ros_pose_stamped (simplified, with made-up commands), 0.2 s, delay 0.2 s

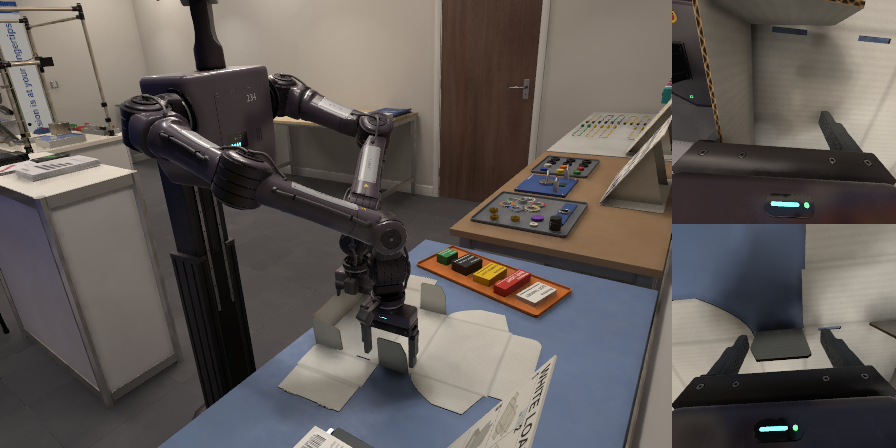R 573 -119 42, 0 0 -100, -100 0 0, 94. L 418 30 13, 3 0 -100, 100 0 3, 94. Base. Camera 930 -828 675, -51 77 -38, 85 53 -7
right_pose: {position: {x: 0.5726, y: -0.1186, z: 0.0423}, orientation: {x: 0.708, y: -0.706, z: -0.001, w: 0.001}}
right_gripper: {position: 0.0936}
left_pose: {position: {x: 0.4178, y: 0.0302, z: 0.0134}, orientation: {x: 0.705, y: 0.709, z: 0.009, w: 0.009}}
left_gripper: {position: 0.0941}
base: {forward: 0.0000, left: 0.0000, turn_left: 0.000}

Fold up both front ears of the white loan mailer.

right_pose: {position: {x: 0.5706, y: -0.1190, z: 0.0324}, orientation: {x: 0.708, y: -0.706, z: -0.002, w: 0.002}}
left_pose: {position: {x: 0.4173, y: 0.0306, z: 0.0043}, orientation: {x: 0.706, y: 0.709, z: -0.001, w: 0.001}}
left_gripper: {position: 0.0947}
base: {forward: 0.0001, left: 0.0000, turn_left: 0.000}
